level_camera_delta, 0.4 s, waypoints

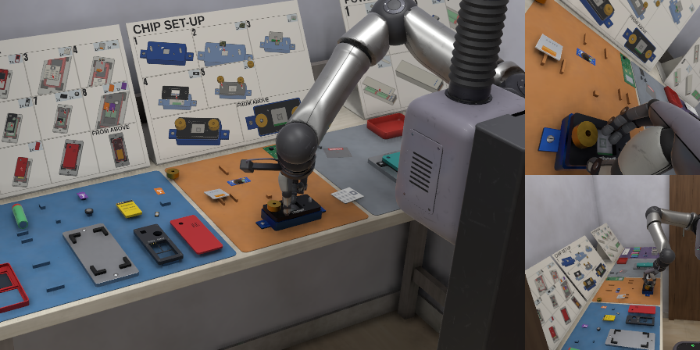R 82 830 1411, 0 100 0, 11 0 99, 27, tips 13 19 105, 20 59 105, 5 59 105, -8 34 55. Base. Camera 872, 2 48 88, 100 -4 0

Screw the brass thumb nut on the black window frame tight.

R456499516500500500501t500501500i500500500m500499500r500500500 B500500500
